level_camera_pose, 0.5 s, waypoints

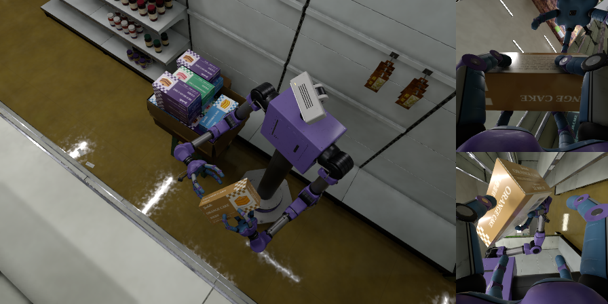R -23 1504 486, 67 7 -74, 49 71 51, 176, tips 0 -98 179, 97 0 179, 0 97 179, -97 0 179. L 101 1453 351, -55 -59 59, -42 81 41, 115, tips 0 71 178, 68 3 179, -3 -63 178, -65 -1 178. Camera 2510, 4 91 42, 100 -5 0
R494876371567507426549571551176t500500500i500500500m500500500r500500500 L525863338445441559458581541115t500500500i500500500m500500500r500500500

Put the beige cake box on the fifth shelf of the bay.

R495881371563480425564568536176 L525863338445441559417546468100t500488499i483488497m514515497r516512497
